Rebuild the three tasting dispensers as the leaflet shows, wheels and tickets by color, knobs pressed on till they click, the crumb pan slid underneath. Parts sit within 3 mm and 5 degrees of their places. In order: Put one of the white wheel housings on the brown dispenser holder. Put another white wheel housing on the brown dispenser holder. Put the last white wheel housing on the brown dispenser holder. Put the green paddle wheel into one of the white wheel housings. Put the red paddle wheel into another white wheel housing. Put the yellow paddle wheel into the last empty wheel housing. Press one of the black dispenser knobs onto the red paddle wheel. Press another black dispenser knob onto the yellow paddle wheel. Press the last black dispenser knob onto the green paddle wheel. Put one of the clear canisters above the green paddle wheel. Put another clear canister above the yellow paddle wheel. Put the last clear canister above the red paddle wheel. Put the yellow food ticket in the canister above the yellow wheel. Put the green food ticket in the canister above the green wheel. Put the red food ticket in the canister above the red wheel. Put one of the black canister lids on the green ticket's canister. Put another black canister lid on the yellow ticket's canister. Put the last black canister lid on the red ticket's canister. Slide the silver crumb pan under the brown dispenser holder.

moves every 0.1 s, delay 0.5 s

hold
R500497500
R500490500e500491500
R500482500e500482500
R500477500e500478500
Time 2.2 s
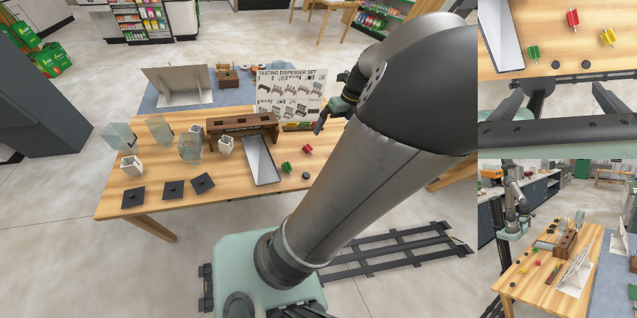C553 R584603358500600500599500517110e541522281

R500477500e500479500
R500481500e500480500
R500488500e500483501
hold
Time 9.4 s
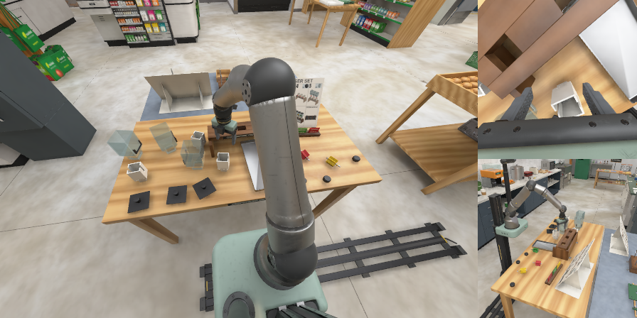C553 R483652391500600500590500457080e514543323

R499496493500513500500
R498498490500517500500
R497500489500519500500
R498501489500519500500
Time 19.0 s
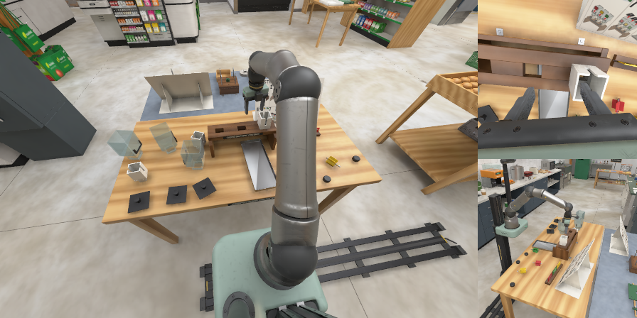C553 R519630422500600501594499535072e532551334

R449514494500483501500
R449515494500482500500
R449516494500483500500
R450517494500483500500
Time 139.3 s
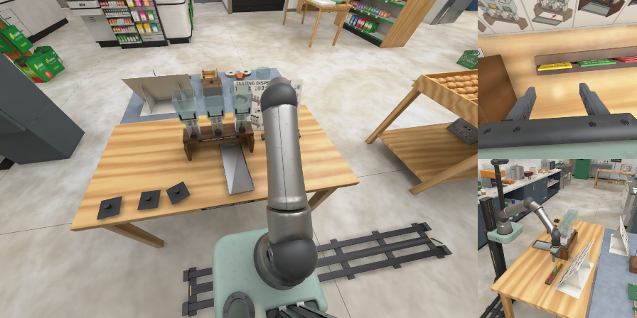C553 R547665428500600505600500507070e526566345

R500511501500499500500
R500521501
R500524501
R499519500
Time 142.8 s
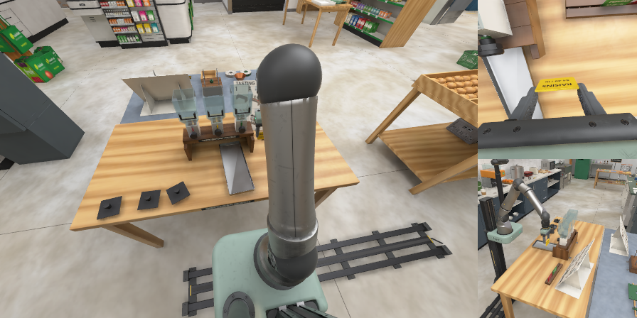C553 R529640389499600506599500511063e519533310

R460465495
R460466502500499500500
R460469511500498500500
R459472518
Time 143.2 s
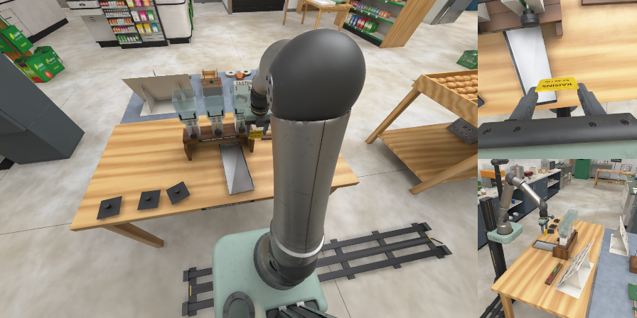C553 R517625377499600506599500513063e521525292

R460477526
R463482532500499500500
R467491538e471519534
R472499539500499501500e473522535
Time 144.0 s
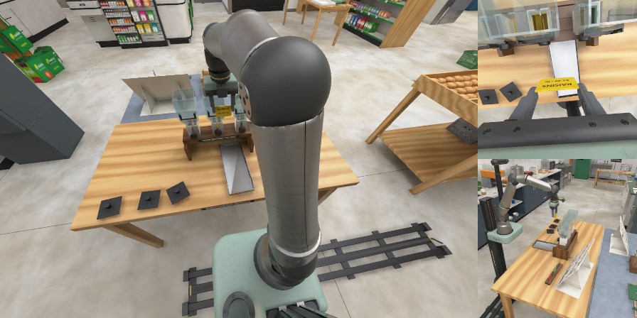C553 R484599382499600505599500515063e511529296

hold
hold
R500505503
R499510505
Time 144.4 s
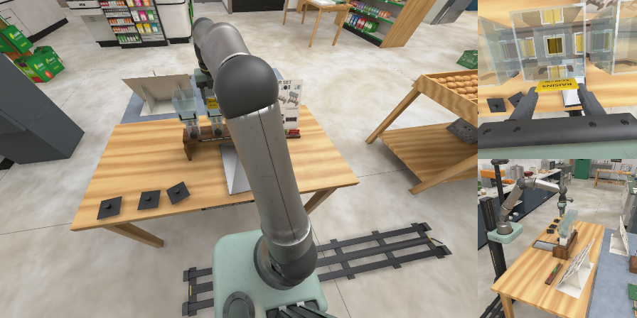C553 R474600397499600505599500517063e502537308

R499514504
R500516501
R501518500
R500519500
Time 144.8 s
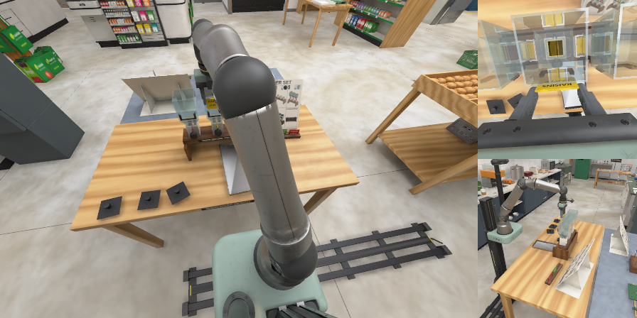C553 R473601398499600506599500517063e502537309

R500512500
hold
hold
R500500500499500500510
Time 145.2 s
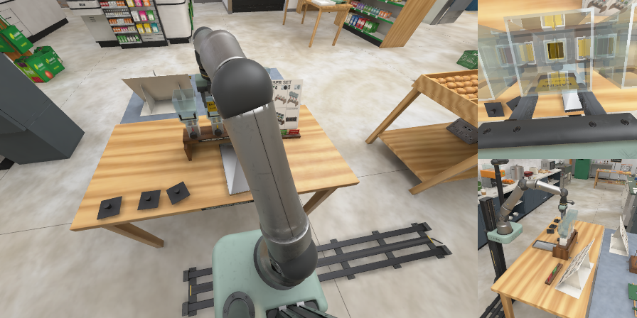C553 R473606399499600506598500517063e501539310

R500500500499500500508
hold
hold
hold
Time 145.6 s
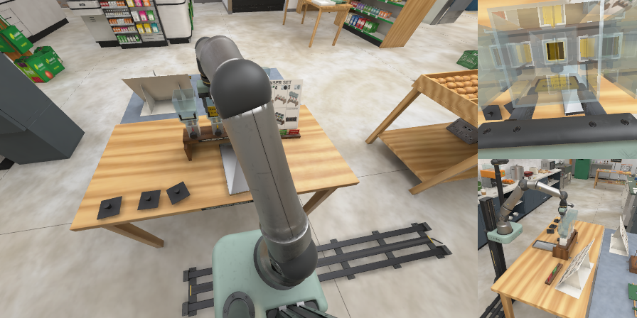C553 R473611399499600506598500517063e501539311

hold
R501491493
R504482485
R512483479501501500500
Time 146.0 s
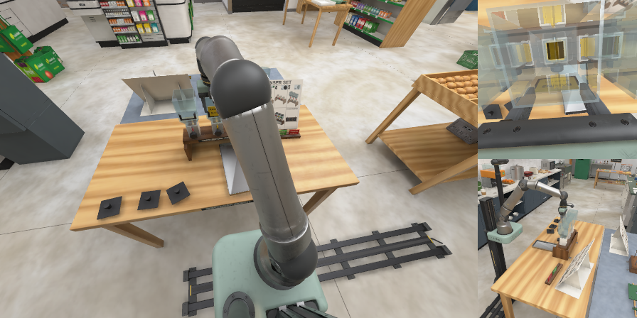C553 R473611399499600505598500517071e501539311

R522491478
R534501479
R544510481499501500500
R549517487
R550520494500501500500
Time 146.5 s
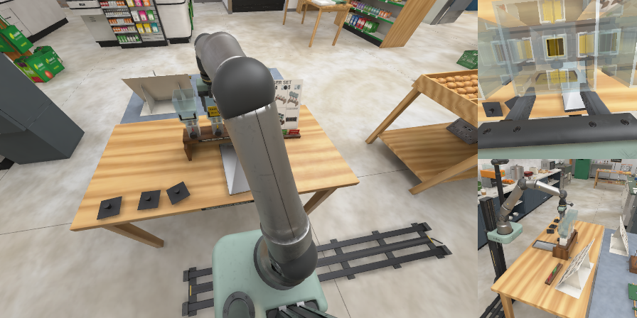C553 R474607396499600505598500517071e502537308

R550522500500501500500
R549523505
R547525511500501500500
R546525515
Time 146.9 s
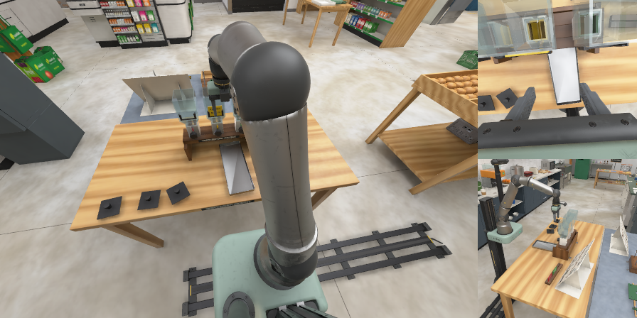C553 R488607387499600506599500516071e511529298

R545526519500501499500
R543526522
R541526525500501500500e504518534
R539525527500502500500e506521535
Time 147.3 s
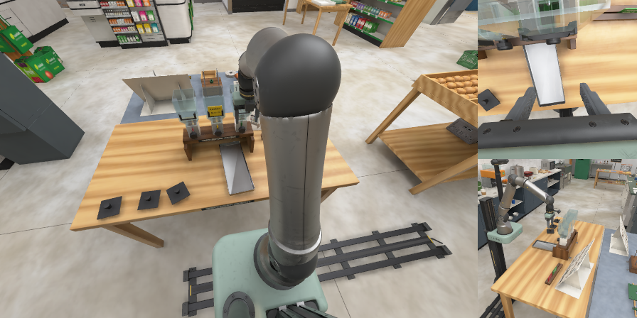C553 R510617387499600505599501515071e517528298

R537526530
R536527532
R534528533501501500500
R532528534
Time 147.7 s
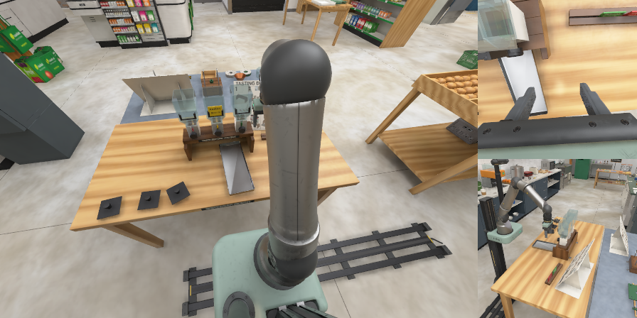C553 R528627394499600505599500514071e520533310

R529529535500501500500
R527531536
R524533534501501499500
R520534530
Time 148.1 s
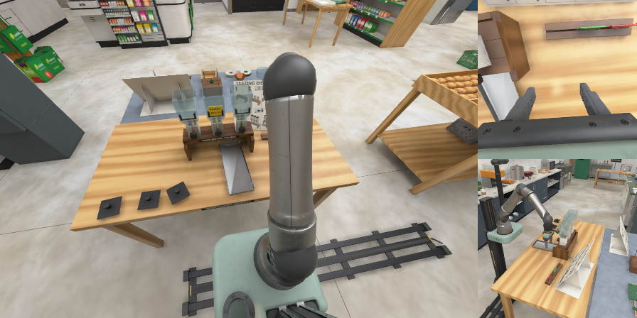C553 R547640408499600505599500512071e524544326

R512530520501501500500
R505522510
R501510504
hold
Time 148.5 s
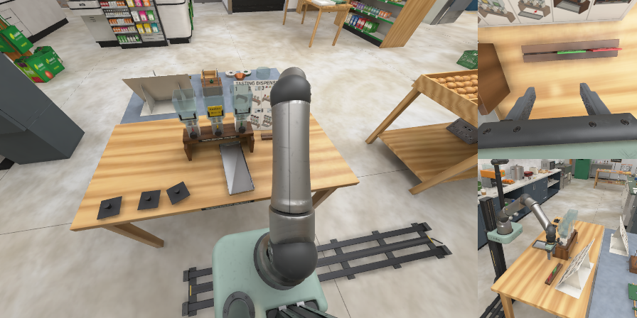C553 R560653423499600504599501510071e533561342

hold
R499500500
hold
hold
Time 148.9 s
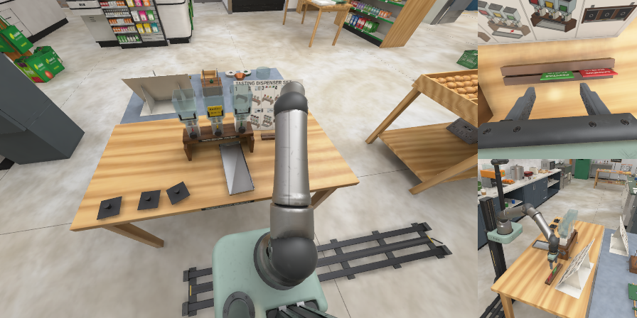C553 R566666432499600505600500509071e538575350

hold
hold
hold
R500510500
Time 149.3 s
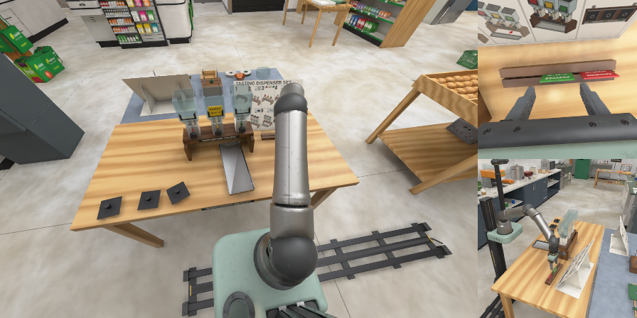C553 R566667433500600505600500509071e538576350

R500521500500501500500
R500524500
R500519500
R500511500
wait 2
R500499500500500500460
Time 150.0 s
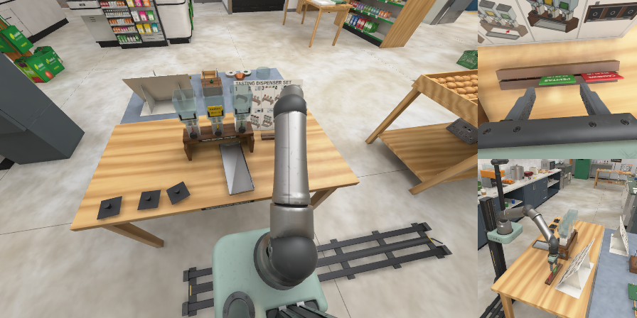C553 R566672433500600505600500508071e538578351

R500500500500500500460
R500500500500500500460
R500500500500500500490
R500500500500500500490
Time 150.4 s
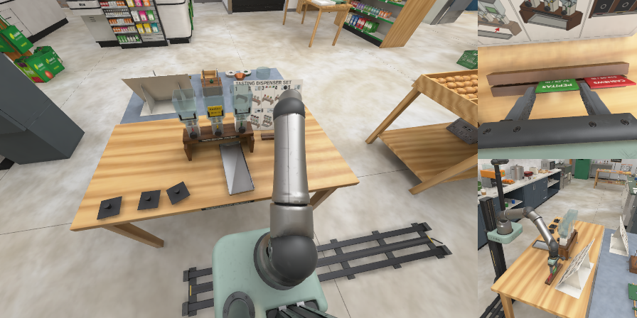C553 R566677433500600505600500508071e539581353

R500500500500500500490
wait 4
R500487499
R499473498
R494460493500499500500e491475489
R490455489
R486452484500499500500
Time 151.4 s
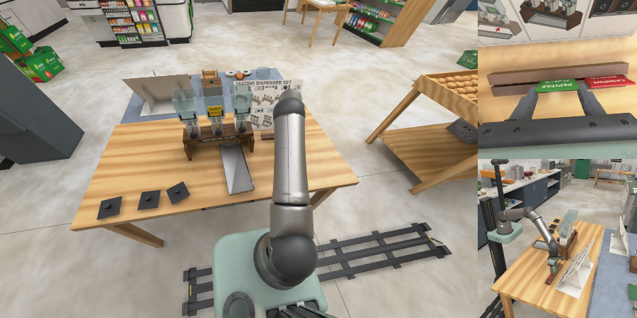C553 R566677433500600505600500508063e539580353

R483453481
R480454480499499500500
R478456479499498500500
R477457479
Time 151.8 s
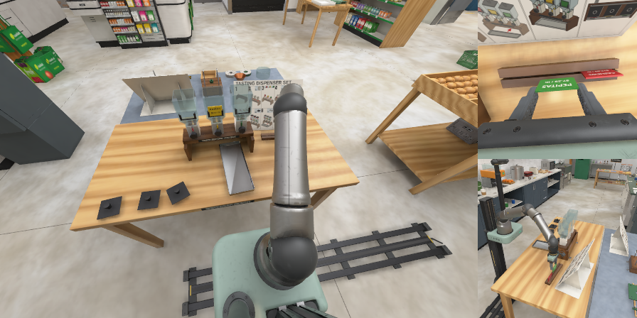C553 R565666431500600506600500509063e537573349

R475458479500499500500
R473459479
R471460479499499500500
R469462480499498500500
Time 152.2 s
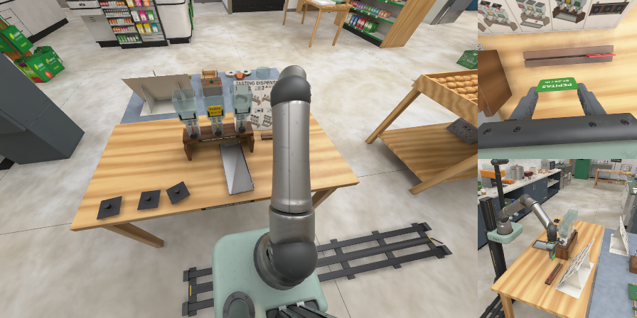C553 R558645424499600506599500510063e531557339

R467463481
R465465481500499500500
R462467483500499500500e488487477
R459470486e487491482
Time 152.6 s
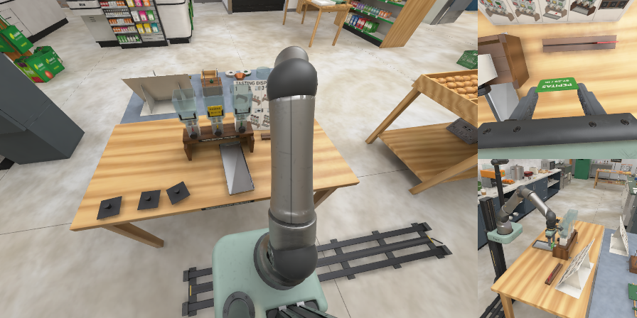C553 R547626414500600506599500512063e526543326

R456475490499498500500
R456483496
R458491502500499500500
R468502507
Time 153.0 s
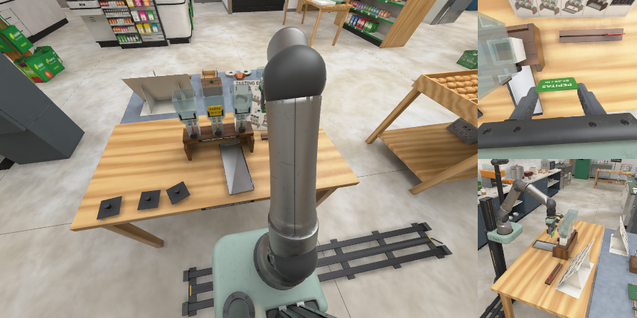C553 R532610405500600506599499514063e521535313

R481508510
R492507507
hold
hold
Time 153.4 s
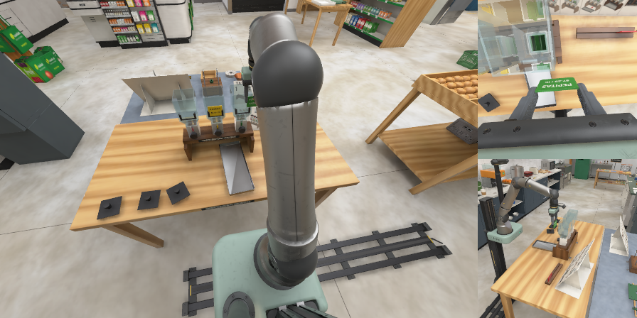C553 R514599401500600506599499516063e516532307

hold
R500505503500499501500
R501509505
R501514504
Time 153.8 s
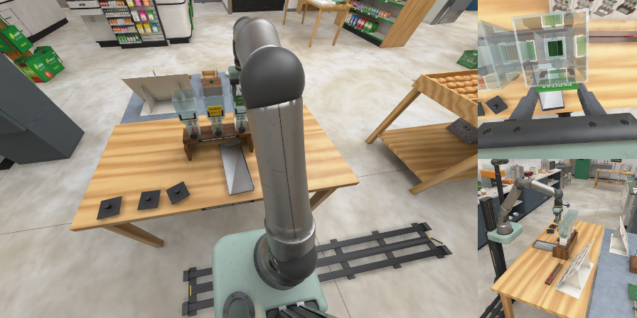C553 R504601403500600506599499516063e512535310

R500517501
R500518500
R500518500
R500511500
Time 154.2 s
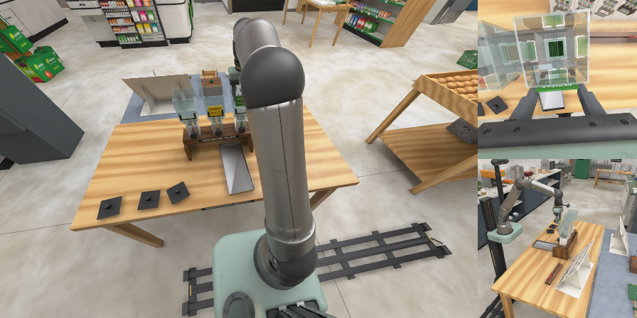C553 R504601404499600506599500517063e512535311

R500503500
hold
hold
R500500500500500500510
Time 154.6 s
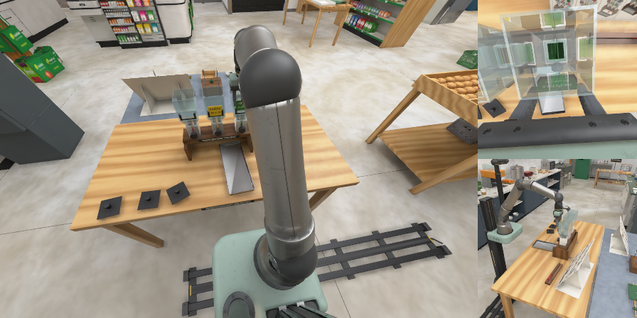C553 R504608405499600506598500517063e512536312

R500500500500500500508
hold
hold
hold
hold
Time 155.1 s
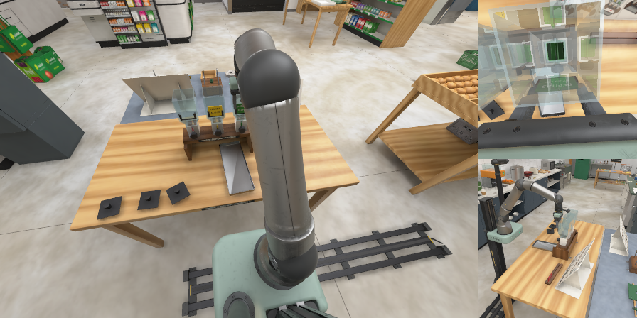C553 R504611405499600506598500517063e512537313

hold
hold
R501491493
R504482486
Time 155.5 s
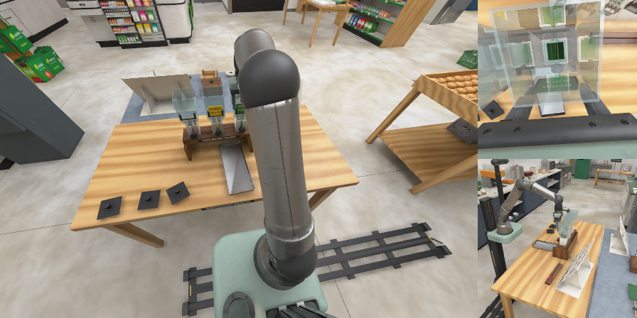C553 R504611405499600506598500517071e512537313

R512479484
R521484486
R533494491499501500500
R544503497
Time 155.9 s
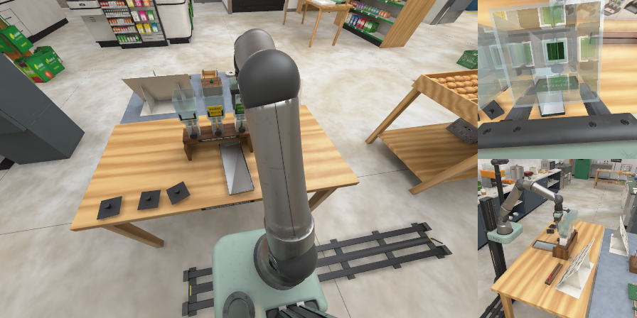C553 R504611405499600506598500517071e512537313

R549512504500501500500
R549518509500501500500
R546523512500501500500
R544526515500501500500
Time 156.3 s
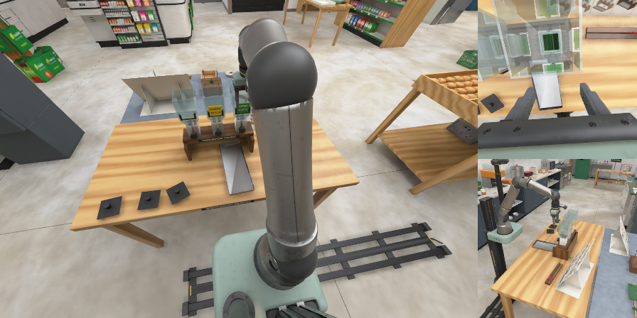C553 R509603399499600506598500517071e515532306

R542528517500502500500e507516527
R541530519
R538532520500501499500
R537532520
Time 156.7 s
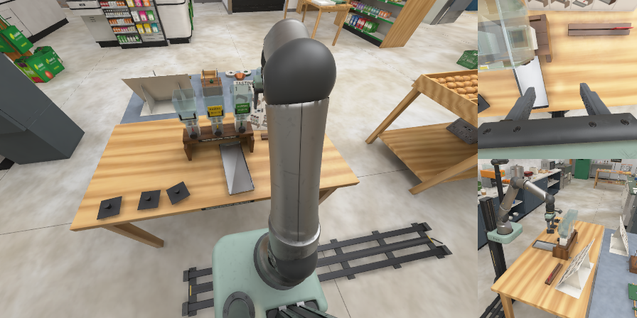C553 R530608400499600506599500516071e521532309

R535533521501501500500
R534535522501501500500
R533536522500501500500
R531536523500502500500
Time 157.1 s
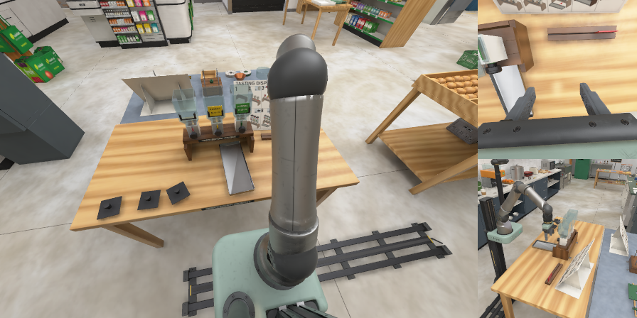C553 R546618406499600505599501514071e525539320

R531537523
R529538523
R527539523501501500500
R524539522
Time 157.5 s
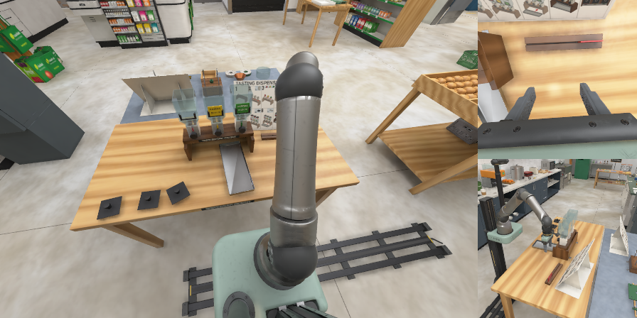C553 R564635417499600505599500512071e533550333

R517533516501501499500
R509524510
R503512505
R501504502
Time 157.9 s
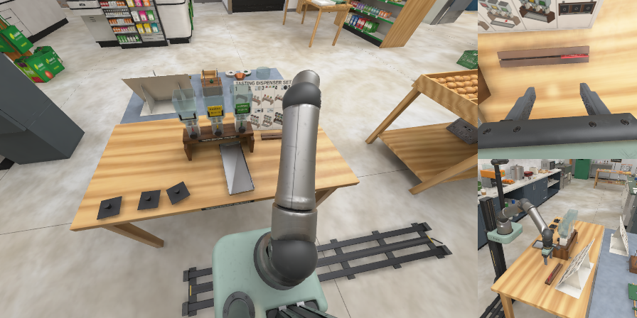C553 R578652427499600505599501511071e543567345

hold
hold
R500510500500501500500
R500521499
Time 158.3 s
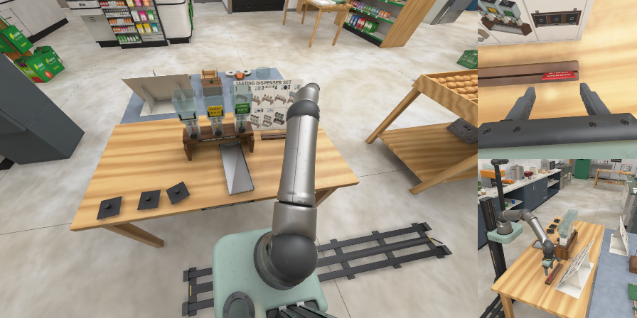C553 R586666434500600505600500509071e550583352

R501524499
R501519499
R500510500
hold
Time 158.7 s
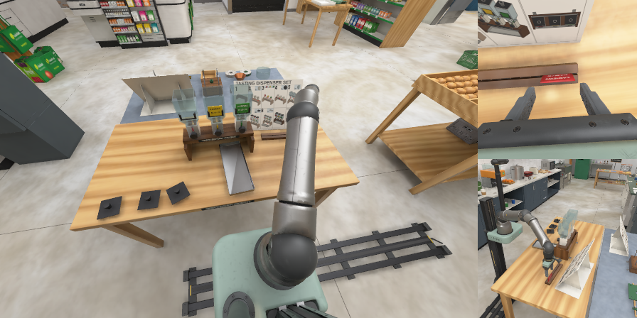C553 R586667435500600506600500509071e550584352

R500500500
R500500500500500500460
R500500500500501500460
R500500500500500500460
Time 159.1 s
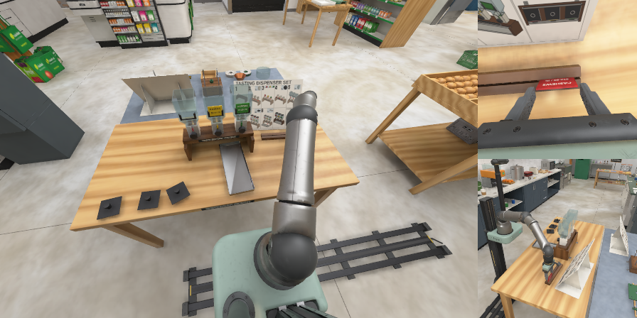C553 R586675434500600505600500508071e551588354

R500500500500500500490
R500500500500500500490
R500500500500500500490
hold
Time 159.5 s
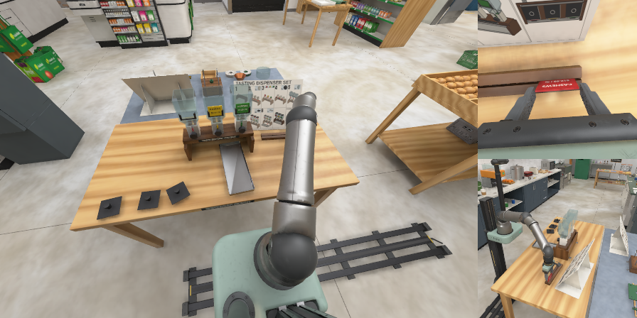C553 R586677434500600506600500508067e551588354

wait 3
R499487499
R497474497
R489465488
R480463480500499500500e478455485
R472463474e473452480
R468467471499499500500e473454476
